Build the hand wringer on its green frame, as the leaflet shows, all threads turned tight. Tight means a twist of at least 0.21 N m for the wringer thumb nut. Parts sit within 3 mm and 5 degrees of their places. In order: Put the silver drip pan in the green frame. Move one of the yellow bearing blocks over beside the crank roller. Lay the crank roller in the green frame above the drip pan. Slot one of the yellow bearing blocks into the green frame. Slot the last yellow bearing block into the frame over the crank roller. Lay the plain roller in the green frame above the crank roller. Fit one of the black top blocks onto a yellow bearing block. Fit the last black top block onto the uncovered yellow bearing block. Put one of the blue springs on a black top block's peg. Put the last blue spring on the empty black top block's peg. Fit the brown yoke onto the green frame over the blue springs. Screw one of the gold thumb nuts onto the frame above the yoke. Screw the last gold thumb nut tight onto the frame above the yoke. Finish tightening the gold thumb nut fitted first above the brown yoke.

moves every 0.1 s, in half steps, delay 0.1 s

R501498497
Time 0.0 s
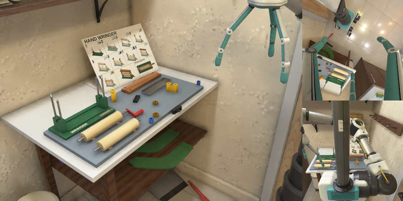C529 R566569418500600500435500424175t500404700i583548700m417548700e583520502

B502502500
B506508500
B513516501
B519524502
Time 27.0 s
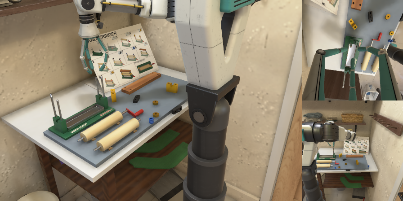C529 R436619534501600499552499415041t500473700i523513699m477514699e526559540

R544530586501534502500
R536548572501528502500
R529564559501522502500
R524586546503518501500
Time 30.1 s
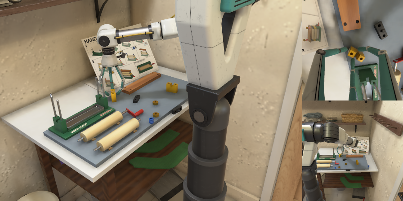C529 R448661560500600500520500402041t500473700i523513699m477514699e537574537

hold
Rt500506500i495498500m504497500
R501498497t500512500i490495500m509495500
Rt500513500i490494500m510494500
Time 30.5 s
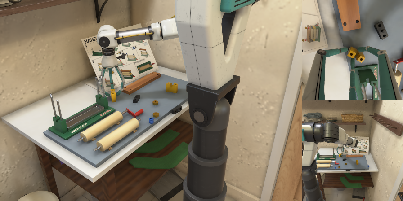C529 R448662560500600500520500402035t500477700i521512699m479512699e537574537

Rt500506500i496497500m509495500
Rt500503499i496498499m503498499
Rt500509496i488494495m511494495
Rt500512495i483491493m515492493
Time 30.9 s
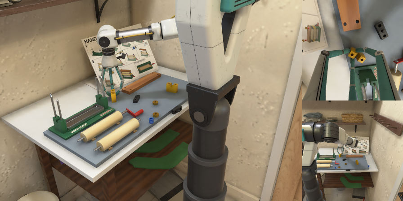C529 R448662560500600500520500402022t500484700i516509700m484509700e537574537

Ri484492494
Rt500509497
Rm515493495
hold
Rm515494495
hold
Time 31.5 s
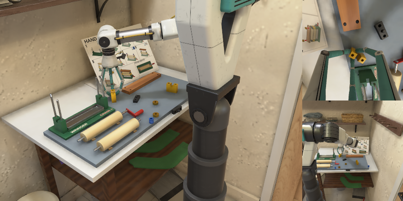C529 R448662560500600500520500402019t500486698i515508699m485508699e537574537

hold
R502482495
R503470492
R510464488i484493494e517484515
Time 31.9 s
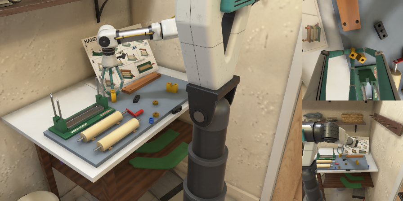C529 R448661559500600500520500402019t500486698i515508699m485508699e537574537

R521470477
R534482461i482493493m517494494
R548494445t500510497i480492493m519493493
R560504432t500512496i478491491m521491492
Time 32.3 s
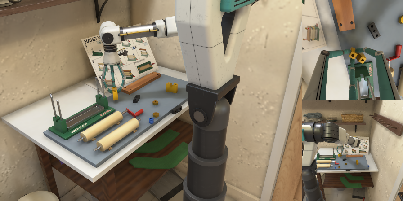C529 R452657555500600500520500402019t500487698i515509699m485508699e541573540

R564510428t500513496i477490491m522491492
R555514438t500512496m522491491
R540516454
R522516472
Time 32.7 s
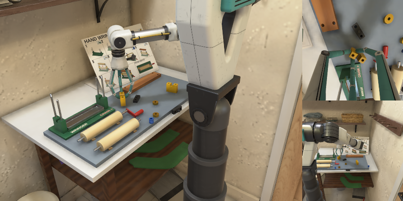C529 R462659545500600501520501402018t500487698i514509699m485509699e552576541

R511516485
R504510494
hold
Ri476490490m523492491
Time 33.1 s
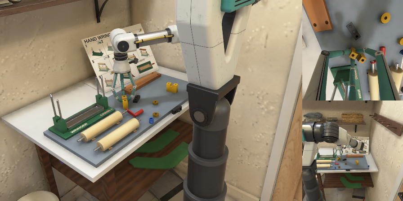C529 R464662543500600500520500402018t500487698i514509699m485509699e555577540

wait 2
Rt500506498i488495496m512496496
Rt500499500i500500501m500499500
Ri501500500m499500500
Rt500499500i501501500m499501500
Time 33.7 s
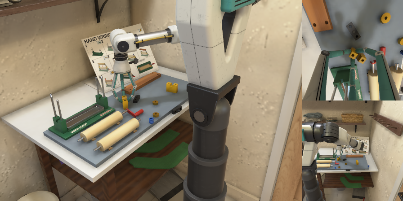C529 R464662543500600500520500402020t500487698i515509700m484509699e555577540

Rt500499500i501501499m499501500
Rt500498500i502502500m498502500
Rt500491500i505503500m495503500
Rt500491501
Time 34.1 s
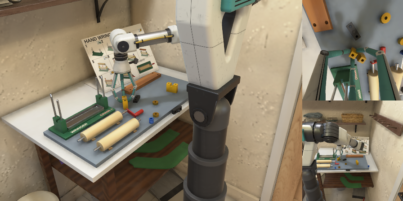C529 R464662543500600500520500402025t500484699i517510699m482510699e555577540

hold
hold
Rt500499500
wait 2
R499482498
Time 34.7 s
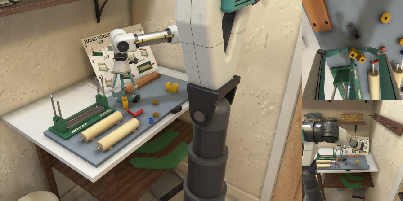C529 R464662543500600500520500402038t500475699i522513700m478513699e555577540

R499464496t500497500i503501500m498501500
R497444493500498500500t500491500i508504500m493504500
R496432484500494500500t500486500i512506500m488507500
R493426471499488498500t500487500i512507500m488507500
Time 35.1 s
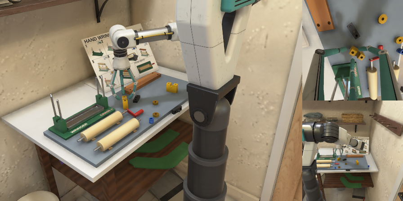C529 R463656542500600500520500402050t500468699i527516700m473515699e555576541

R487422454497482497500t500492500
R479416435495474493500
R474410420493468494500
R471406413493464492500
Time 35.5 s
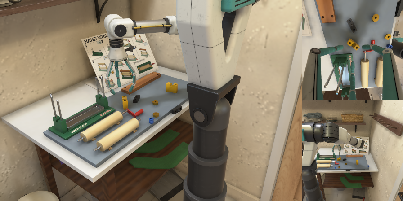C529 R461643535502600498531498405071t500458699i537521700m464521699e552572543

R473408412493464494500
R475418419493468494500e445466502
R480434431494474496500e452454508
R484460448494480496500e467460508
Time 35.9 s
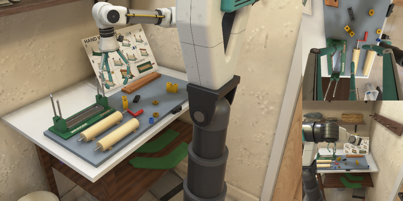C529 R457629521505600495549493413072t500458699i537521700m464521699e543568543

R490484463497486497500
R491512465497486497500
R488534457495484498500
R482560443495478498500
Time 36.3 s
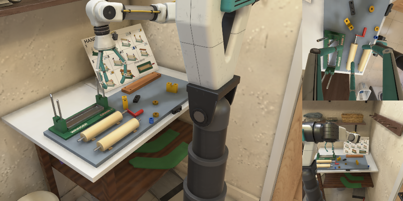C529 R455627514508600494557491418072t500458699i537521700m464521699e537563543

R477578429492472497500
R475588419492470497500
R475590418492468497500
R479588429493472498500
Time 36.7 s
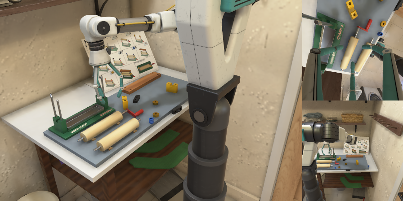C529 R451640502511599491569486429072t500458699i537521700m464521699e531569538

R482580443494478500500
R490566463496486500500
R494552479
R498532490
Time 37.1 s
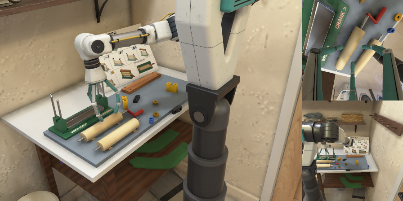C529 R449653494514598489577482438072t500458699i537521700m464521699e526575531

hold
hold
R501500497
hold
hold
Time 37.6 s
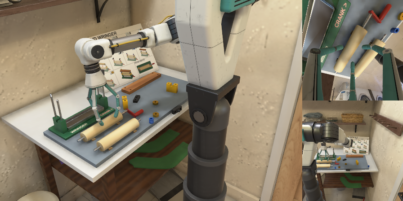C529 R448656493514598489577482439072t500458699i537521700m464521699e525576530

hold
R499508496
R499518496
R500526496
R502528495
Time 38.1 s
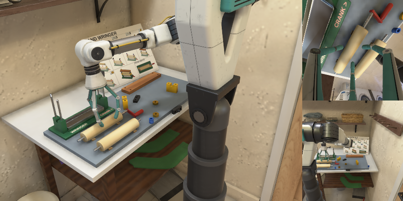C529 R448658493514598489577482439072t500458699i537521700m464521699e525577530

R504528494
R506526493
R504518494
hold
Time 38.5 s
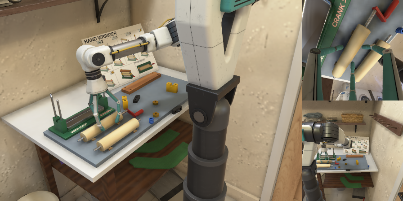C529 R449662492514598489577482439072t500458699i537521700m464521699e526579528

hold
hold
Rt500506500i495497500m505497500
Rt500511500i490494500m510494500
Rt500512500i489494500m510494500
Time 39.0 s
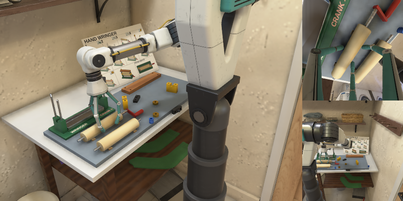C529 R449664492514598489577482439065t500461699i534520700m466520699e526580528

Rt500502499i497499499m502499499
Rt500506498i494495498m506495498
Rt500511497i488491496m512491496
Rt500512497i487491496m513491496
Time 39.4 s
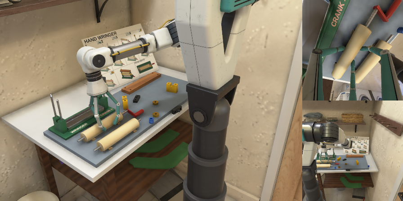C529 R449664492514598489577482439053t500465699i527517699m473517699e526580528

Rt500517497i486490496m514490496
R499496498
hold
hold
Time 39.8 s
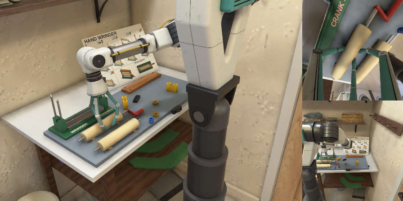C529 R449664492514598489577482439042t500465699i517516697m482516697e526580528

hold
hold
R499494498
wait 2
R499478498503500501500
R498462501503500503500
R494446502507500508500
